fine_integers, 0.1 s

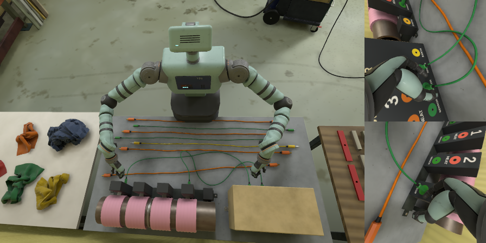R 553 -430 946, 39 -45 -80, 49 84 -23, 24, tips 12 14 104, 13 65 105, 5 37 62. L 518 356 949, 26 44 -86, -55 80 24, 24, tips 12 -14 105, 13 -64 106, 6 -36 62. Base. Camera 763 62 2059, -44 -11 -89, -6 99 -9
55269,-43016,94639,5775,25134,-4939,2406,1248,1409,10422,1299,6465,10526,480,3685,6169,51797,35649,94881,-7264,26065,5081,2382,1250,-1389,10467,1262,-6447,10553,569,-3614,6213,0,0,0

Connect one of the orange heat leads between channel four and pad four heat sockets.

54931,-44574,94784,7843,24460,-4835,2423,1261,1397,10424,1300,6463,10524,471,3700,6182,50419,37286,95043,-9363,25466,5454,2403,1260,-1378,10468,1256,-6466,10555,569,-3612,6233,22,-4,0
